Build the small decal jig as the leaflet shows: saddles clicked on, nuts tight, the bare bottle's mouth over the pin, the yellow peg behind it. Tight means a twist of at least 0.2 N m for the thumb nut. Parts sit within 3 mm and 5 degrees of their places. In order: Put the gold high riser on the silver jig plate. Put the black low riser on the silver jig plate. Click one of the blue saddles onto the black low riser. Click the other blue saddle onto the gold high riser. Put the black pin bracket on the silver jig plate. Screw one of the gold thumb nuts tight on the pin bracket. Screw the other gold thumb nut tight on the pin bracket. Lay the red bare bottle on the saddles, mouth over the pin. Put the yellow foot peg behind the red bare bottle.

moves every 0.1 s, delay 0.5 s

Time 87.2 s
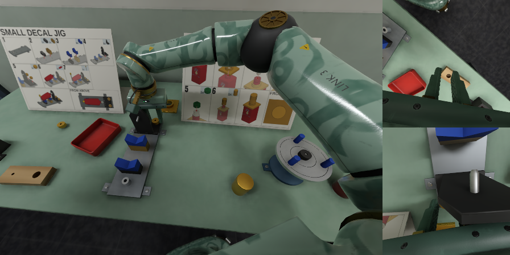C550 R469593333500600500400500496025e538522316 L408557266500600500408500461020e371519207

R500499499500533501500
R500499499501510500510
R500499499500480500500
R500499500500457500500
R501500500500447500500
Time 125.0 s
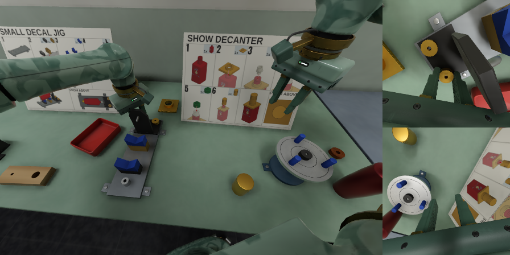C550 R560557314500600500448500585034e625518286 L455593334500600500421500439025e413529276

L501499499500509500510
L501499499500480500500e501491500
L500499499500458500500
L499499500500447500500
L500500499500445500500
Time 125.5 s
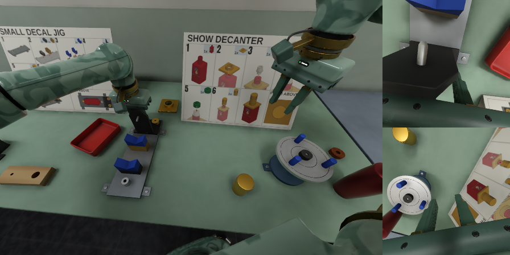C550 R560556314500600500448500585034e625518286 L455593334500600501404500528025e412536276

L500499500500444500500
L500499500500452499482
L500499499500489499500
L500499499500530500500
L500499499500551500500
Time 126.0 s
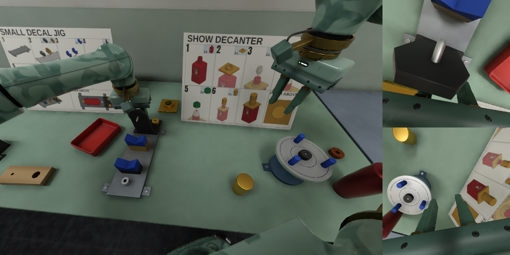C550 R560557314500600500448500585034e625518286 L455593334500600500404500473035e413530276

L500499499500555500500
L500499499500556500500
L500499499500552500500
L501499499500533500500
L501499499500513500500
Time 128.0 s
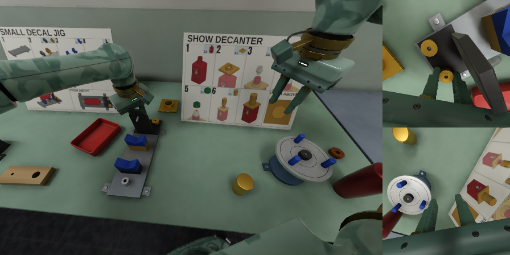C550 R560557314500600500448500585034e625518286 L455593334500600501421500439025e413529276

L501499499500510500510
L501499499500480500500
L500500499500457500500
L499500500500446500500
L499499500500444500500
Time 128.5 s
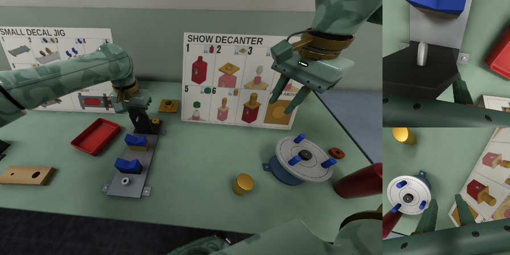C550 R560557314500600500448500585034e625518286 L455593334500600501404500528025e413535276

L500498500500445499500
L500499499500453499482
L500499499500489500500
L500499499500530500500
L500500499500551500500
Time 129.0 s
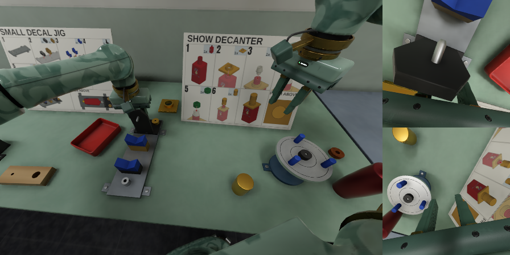C550 R560557314500600500448500585034e625518286 L455593334500600500404500473035e413530276

L500500500500555500500
L500500499500555500500
L500500499500552500500
L500500499500533500500
L501500499500509500510
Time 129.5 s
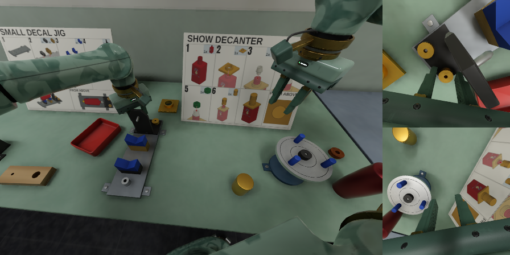C550 R560557314500600500448500585034e625518286 L455593334501600500410501456025e413531276

L501500499500480500500
L500500500500457500500
L499499500500447500500
L500498500500445500500
L500499500500445500500
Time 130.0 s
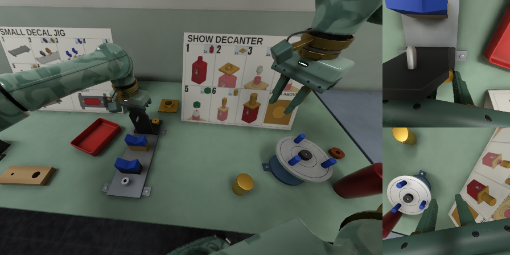C550 R560557314500600500448500585034e625518286 L455593334501600500405501532029e413536276

L500499500500452500482e503485500
L500499499500489500500
L500499499500530500500
L500499499500552500500
L500499499501556500500
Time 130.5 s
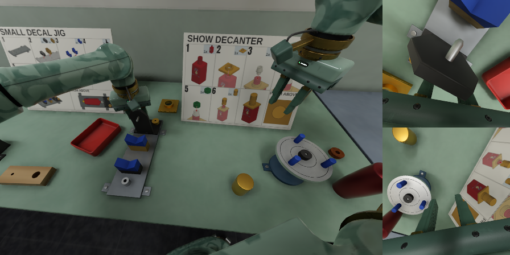C550 R560557314500600500448500585034e625518286 L455593334500600500411501454035e413529277

L500499499500556500500
L500499499500552500500
L501499499500533500500
L501499499500509500510
L501499499500480500500
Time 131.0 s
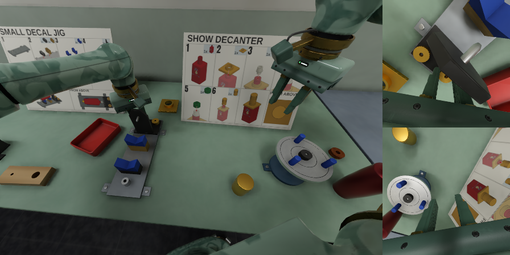C550 R560557314500600500448500585034e625518286 L455593334500600500403500474025e413532276

L500499499500457500500
L499499499500447500500
L499499500500445500500
L500499500500445500500
L500499500500452500482
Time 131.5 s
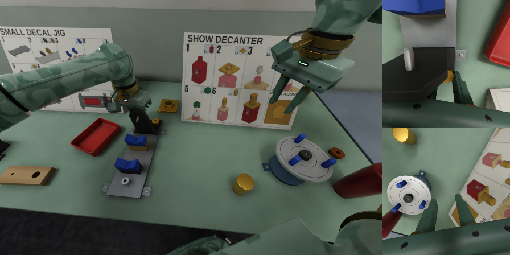C550 R560557314500600500448500585034e625518286 L455593334500600500404500528035e413535276

L500499499500489499500
L500499499500530500500
L500499499500551500500
L500499499500556500500
L500499499500556500500e498511499
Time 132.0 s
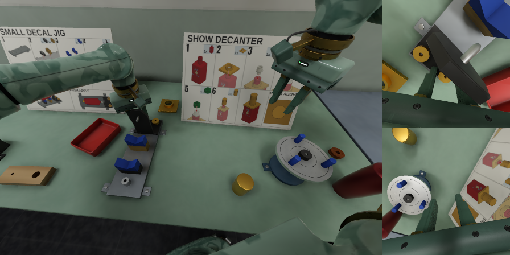C550 R560557314500600500448500585034e625518286 L455593334500600500421500438035e414528277

L500499499500552500500
L501499499500533500500
L501499499500509500510
L501499499500480500500
L500499499500457500500
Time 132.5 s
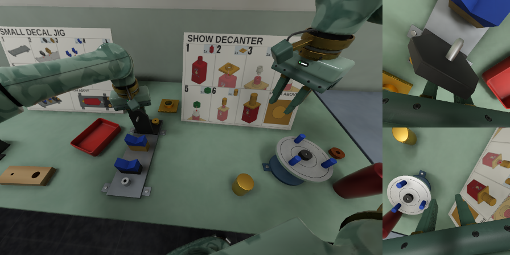C550 R560557314500600500448500585034e625518286 L455593334500600500400500494025e413533276

L499499499500446500500
L500500499500445499500
L500499500500445500500
L500499500500452500482
L500499500500490500500
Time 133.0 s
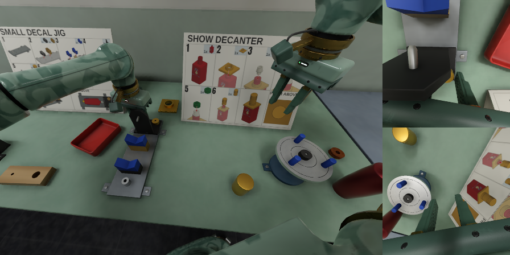C550 R560557314500600500448500585034e625518286 L455593334500600500401500513035e413533277

L500499499500530500500
L500499499501551500500
L500499499501555500500
L500499499500556500500
L500499499500552500500
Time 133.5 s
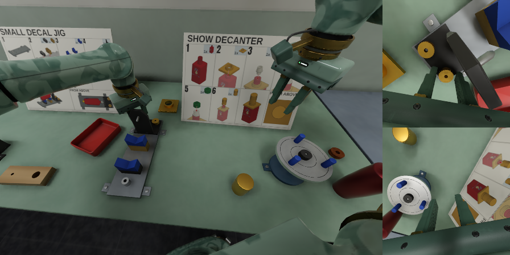C550 R560557314500600500448500585034e625518286 L455593334500600500428500430024e414528277

L501499499500533500500
hold
L501499499500502500500
hold
hold
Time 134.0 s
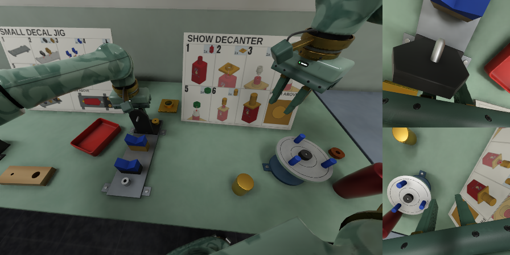C550 R560557314500600500448500585034e625518286 L455593334500600501401500514024e412535276

L500499499500478500510
L500499499500455500500
L500499499500445500500
L500499500500445499500
L500499500500445499500
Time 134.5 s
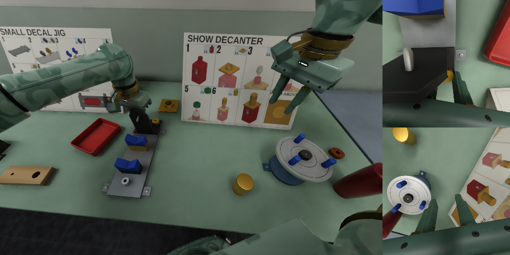C550 R560557314500600500448500585034e625518286 L455593334500600501406500533024e413536276

L500499500500452500482
L500499499500489500500
L500499499500530500500e499505500
L500499499500551500500
L500499499500555500500
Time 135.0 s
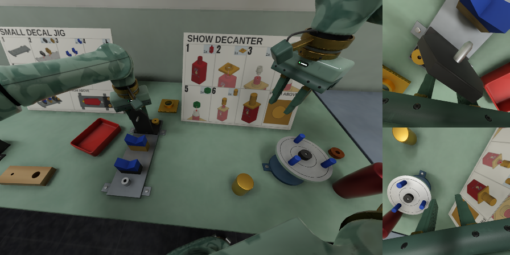C550 R560557314500600500448500585034e625518286 L455593334501600501416501446034e413529276

L500499499500556500500
L500499499500552500500
L501499499500533500500
L501499499500509500510
L501499499500480500500
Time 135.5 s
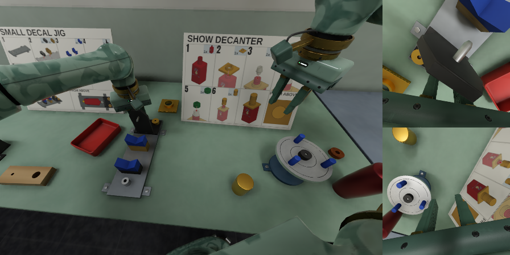C550 R560557314500600500448500585034e625518286 L455593334500600500401500484025e413532276

L500499499500457500500
L499500499500447500500
L500499500500445500500
L500499500500445500500
L500499500500452500482
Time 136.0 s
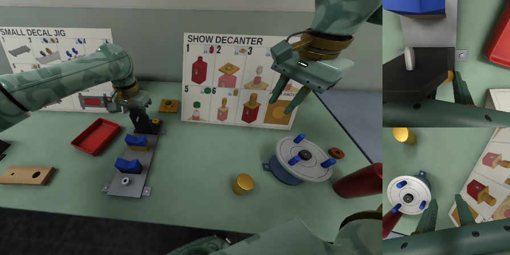C550 R560557314500600500448500585034e625518286 L455593334500600500402500521035e413535276

L500499499500489500500
L500499499500529500500
L500499499500551500500
L500499499500555500500
L500499499500556500500
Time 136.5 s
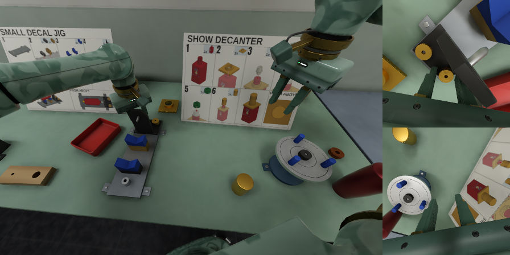C550 R560557314500600500448500585034e625518286 L455593334500600500426500433025e414528277

L500499499500552500500
L501499499500533500500
L501499499500509500510
L501499499500480500500
L500499499500457500500
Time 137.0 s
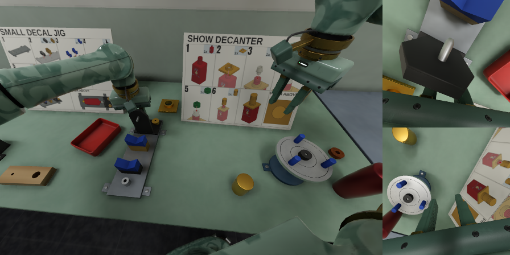C550 R560557314500600500448500585034e625518286 L455593334500600500400500504025e413534276

L500500500500446499500
L500499500500445499500e501483500
L500499499500445500500
L499499499500452500482
L500499499500489500500
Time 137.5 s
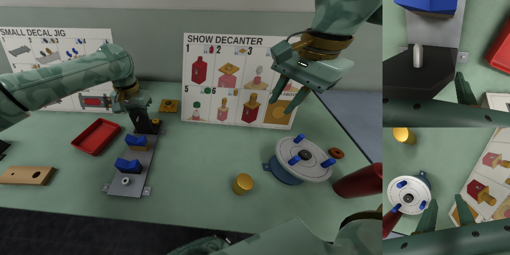C550 R560557314500600500448500585034e625518286 L455593334500600500400500503035e413534277

L500499499500530500500
L500499499500551500500
L500499499500556500500
L500499499500556500500
L500499499500551500500
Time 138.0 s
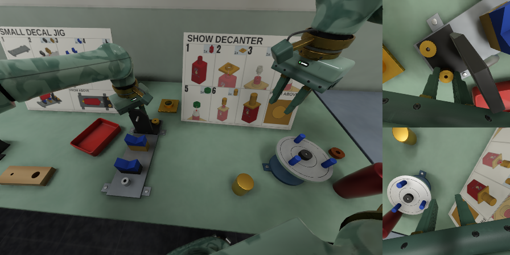C550 R560557314500600500448500585034e625518286 L455593334500600500425500433025e414527276

L501499499500533500500
L501499499500509500510
L501499499500480500500
L500499500500457500500
L499499500500446500500
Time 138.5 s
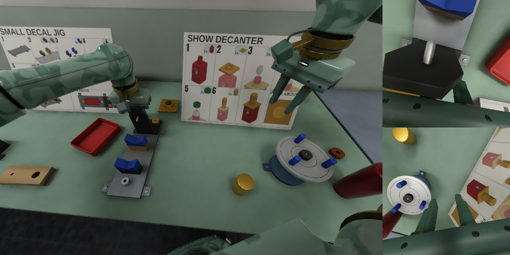C550 R560556314500600500448500585034e625518286 L455593334500600500403500522025e413535276

L499499500500445500500
L500499499500445500500
L500499500500452500482
L500499499500489500500
L500499499500530500500
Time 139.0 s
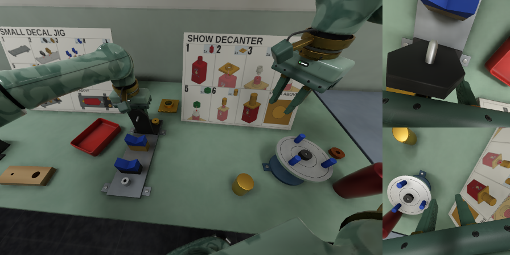C550 R560557314500600500448500585034e625518286 L455593334500600500402500483035e413532276

L500500499500551500500
L500500499500556500500
L500500499500556500500
L500500499500552500500
L501500499500533500500
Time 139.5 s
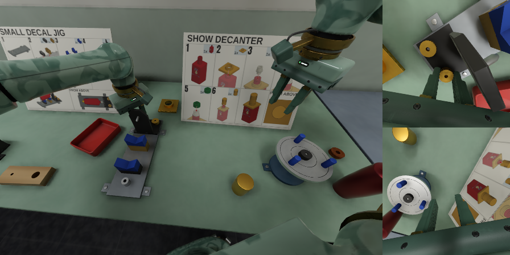C550 R560557314500600500448500585034e625518286 L455593334500600500416500446024e413529276

L501500499500509500510
L501499499500480500500
L500499499500458500500
L500499499500447499500
L500499500500444499500e502483500
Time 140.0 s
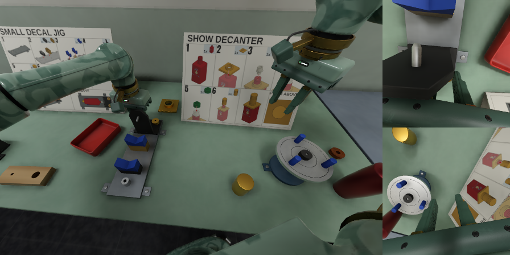C550 R560557314500600500448500585034e625518286 L455593334500600500405500531024e413536276

L500499500500444500500
L500499500500452500482
L500499499500490500500
L500499499500530500500
L500499499500551500500
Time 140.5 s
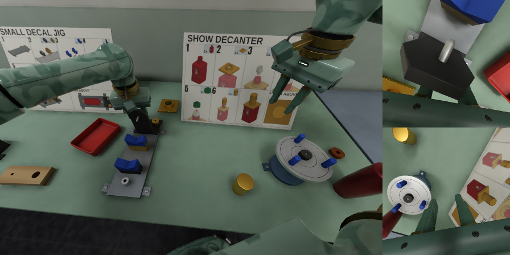C550 R560557314500600500448500585034e625518286 L455593334501600500407501463034e413531276

L500499499500555500500
L500499499501556500500
L500499499500552500500
L501499499500533500500
L501499499500513500500
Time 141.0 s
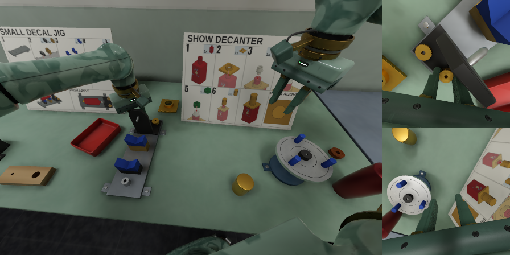C550 R560557314500600500448500585034e625518286 L455593334500600500407500464024e413531276

hold
hold
L501499499500478500510
L501499499500455500500
L500499500500445500500
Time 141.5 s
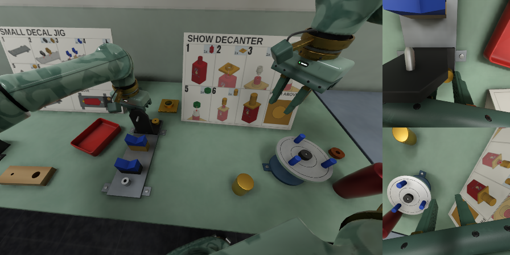C550 R560557314500600500448500585034e625518286 L455593334500600500406500533024e413536276

L500499500500445500500
L500499500500445500500
L500499500500452500492
L500499500500489500500
L500499499501530500500
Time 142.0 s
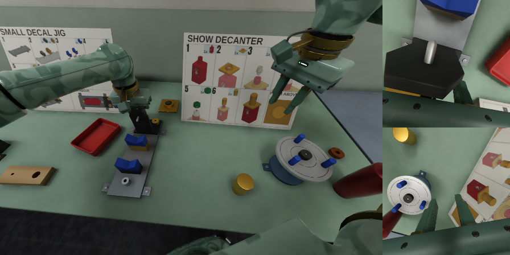C550 R560557314500600500448500585034e625518286 L455593334500600500401500483024e413532277

L500499499501551500500
L500499499500555500500
L500499499500555500500
L500499499500551500500
L501499499500533500500
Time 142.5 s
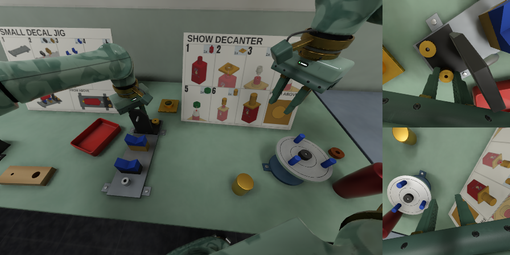C550 R560557314500600500448500585034e625518286 L455593334500600500415500447025e413530276

L501499499500509500510
L501499499500480500500
L500499499500457500500
L500499500500447500500
L500499500500445500500e502481499
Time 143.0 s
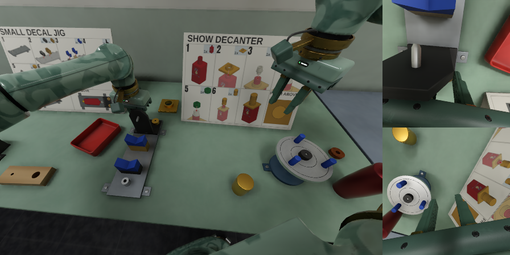C550 R560557314500600500448500585034e625518286 L455593334500600501405500531025e413536276

L500499499500445499500
L499499499500452499482
L500500499500489500500
L500499500500529500500
L500499499500552500500
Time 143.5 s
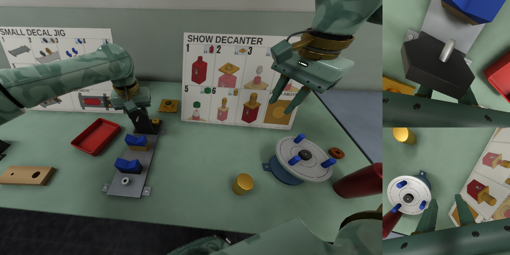C550 R560557314500600500448500585034e625518286 L455593334500600500407500464035e413531277

L500499499500556500500
L500499499500556500500
L500499499500552500500
L501499499500533500500
L501499499500509500510
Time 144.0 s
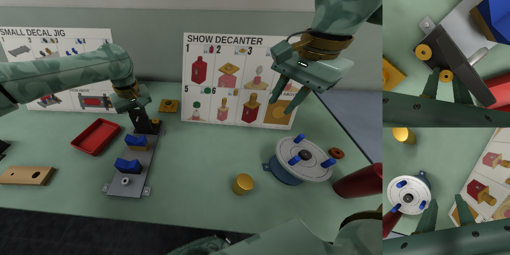C550 R560557314500600500448500585034e625518286 L455593334500600500407501464025e413530276

L501499499500480500500
L500500499500457500500
L499500500500446500500
L499499500500445500500
L500498500500445500500
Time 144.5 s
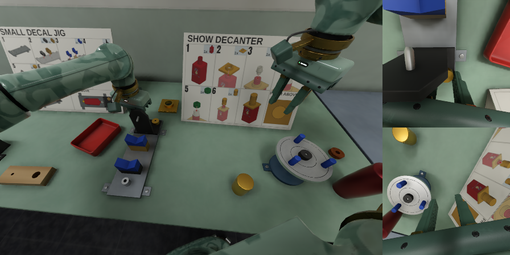C550 R560557314500600500448500585034e625518286 L455593334500600500405500532035e413536276

L500499500500452500482
L500499499500489500500
L500499499501530500500
L500499499500552500500
L500499499500556500500
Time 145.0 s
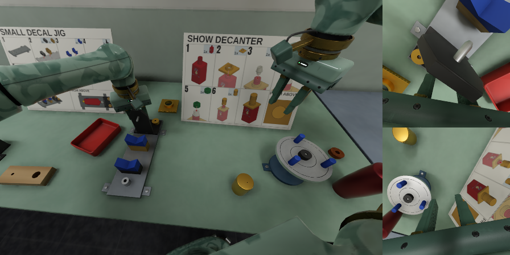C550 R560557314500600500448500585034e625518286 L455593334500600500416500446035e414529277

L500499499500556500500
L500499499500552500500
L501499499500533500500
L501499499500509500510
L501499499500480500500
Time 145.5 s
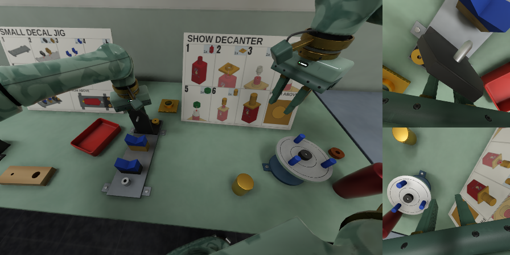C550 R560557314500600500448500585034e625518286 L455593334500600500401500484025e413533276

L500499499500457500500
L500499499500447500500
L500499499500445499500
L500499499500445499500
L499499500500452500482
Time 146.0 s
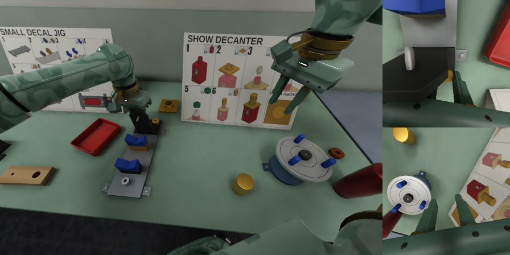C550 R560557314500600500448500585034e625518286 L455593335500600500402500521035e413535276

L500499500500489500500
L501500500500529500500
L500500499500551500500
L500500499500556500500
L500500499500556500500e498511499
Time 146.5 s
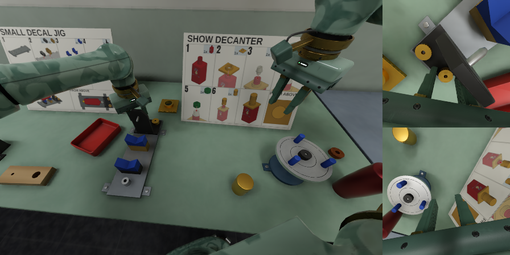C550 R560557314500600500448500585034e625518286 L455593334500600500426500433035e413529276

L500500499500552500500
L501500499500533500500
L501500499500510500510
L501500499500480500500
L500499499500457500500
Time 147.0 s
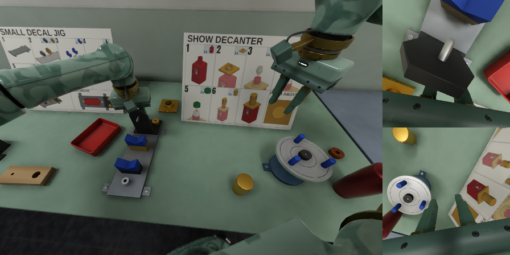C550 R560557314500600500448500585034e625518286 L455593334500600500400500504025e413534276

L499499500500446500500
L500499500500445500500
L500499500500445500500
L500499500501453500482
L500499499501489500500
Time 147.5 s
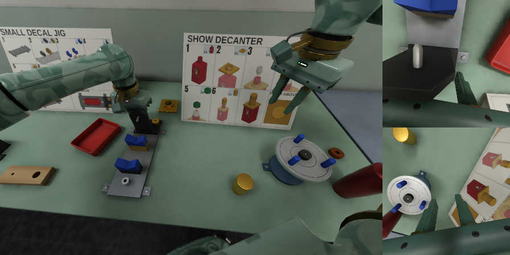C550 R560557314500600500448500585034e625518286 L455593334500600500400500503035e413534276

L500499499500530500500
L500499499500551500500
L500499499500556500500
L500499499500556500500
L501499499500552500500
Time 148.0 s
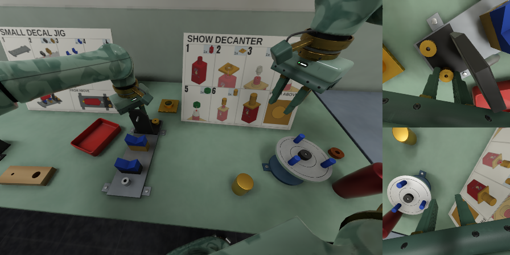C550 R560557314500600500448500585034e625518286 L455593335500600501425500434025e414528277

L501499499500533500500
hold
hold
hold
L500499499500478500510
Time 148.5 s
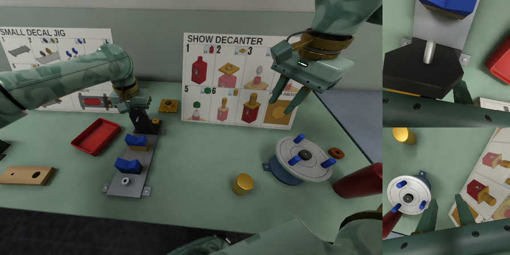C550 R560557314500600500448500585034e625518286 L455593335500600501403500523025e413535276

L500499499500455500500
L500499499500445500500
L500499499500445499500
L500499499500445499500
L500499500500452499482
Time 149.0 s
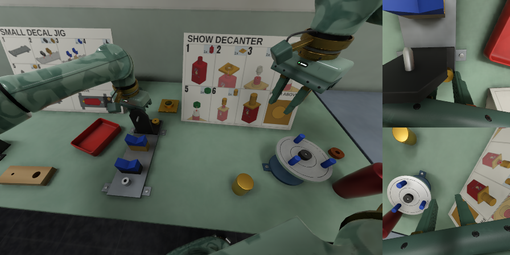C550 R560557314500600500448500585034e625518286 L455593335500600501403500523026e413536276

L500499500500489500500
L500500499500530500500
L500500499500551500500
L500500499500556500500
L500500499500556500500
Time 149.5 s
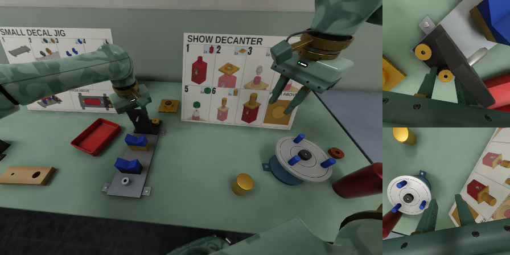C550 R560557314500600500448500585034e625518286 L455593335500600501426501433025e413529276

L500500499500552500500
L501500499500533500500
L501500499500509500510
L501500499500480500500
L500499499500457500500
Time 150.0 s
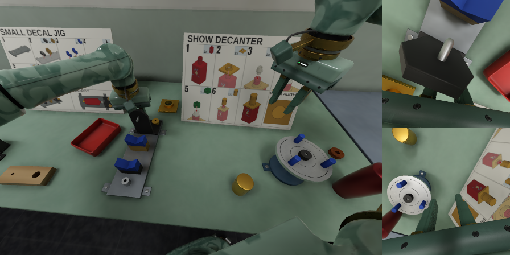C550 R560557314500600500448500585034e625518286 L455593334501600500400501504025e413535276

L500498500500446500500
L500499500500444500500e502482500
L500499500500445500500
L500499500500452500482
L500499499500490500500
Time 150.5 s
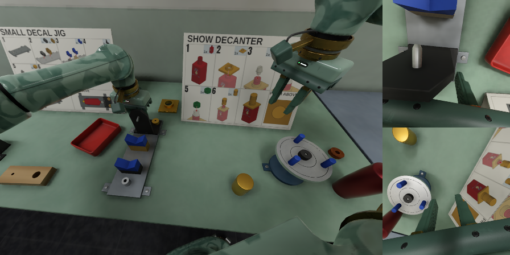C550 R560557314500600500448500585034e625518286 L455593334500600500400500503035e413535276

L500499499500530500500
L500499499500551500500
L500499499500555500500
L500499499500556500500
L500500499500552500500
